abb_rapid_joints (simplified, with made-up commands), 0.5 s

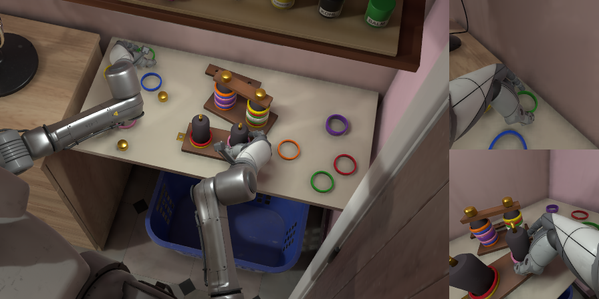R joints 7 20 -29 107 -6 -54 93, 623 -158 59, 38 58 -72, 82 -57 -3, 40, tips 12 11 134, 16 87 136, 7 47 76, -11 44 68. L joints 28 12 -32 66 -27 -64 138, 774 225 16, 67 -20 -71, -26 -97 3, 38, tips 12 -12 134, 16 -86 136, 7 -47 80, -11 -44 71. Torso joints 861. Base. Camera 13 -385 1287, 41 18 -89, 44 -90 2
T_ROB_R: MoveAbsJ [6.6,20.3,-29.4,107.2,-5.6,-54.0,92.5], v10, fine, tool0;
T_ROB_R: g_MoveTo 40.3;
T_ROB_R: Set_thumb [12.0,10.6,134.1];
T_ROB_R: Set_index [16.2,86.9,135.7];
T_ROB_R: Set_middle [6.8,47.4,76.0];
T_ROB_R: Set_ring [-10.7,43.5,68.0];
T_ROB_L: MoveAbsJ [28.3,12.4,-32.1,65.6,-27.3,-63.5,138.4], v10, fine, tool0;
T_ROB_L: g_MoveTo 37.9;
T_ROB_L: Set_thumb [12.3,-12.2,133.9];
T_ROB_L: Set_index [16.1,-85.9,135.7];
T_ROB_L: Set_middle [6.6,-46.7,79.8];
T_ROB_L: Set_ring [-10.8,-43.5,70.9];
Set_torso [861.3];
Set_base [0.0,0.0,0.0];

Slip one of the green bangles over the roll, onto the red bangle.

T_ROB_R: MoveAbsJ [6.7,24.9,-24.6,109.0,-1.7,-55.7,93.5], v150, fine, tool0;
T_ROB_R: g_MoveTo 45.3;
T_ROB_R: Set_thumb [11.7,8.4,134.1];
T_ROB_R: Set_index [16.2,92.5,135.6];
T_ROB_R: Set_middle [6.8,47.3,79.5];
T_ROB_R: Set_ring [-10.8,43.5,70.5];
T_ROB_L: MoveAbsJ [28.4,12.4,-32.3,65.0,-27.4,-63.4,138.6], v10, fine, tool0;
T_ROB_L: g_MoveTo 35.0;
T_ROB_L: Set_thumb [12.2,-13.9,133.9];
T_ROB_L: Set_index [16.1,-82.5,134.8];
T_ROB_L: Set_middle [6.6,-46.7,77.3];
T_ROB_L: Set_ring [-10.8,-43.5,69.4];
Set_base [0.0,0.1,0.0];
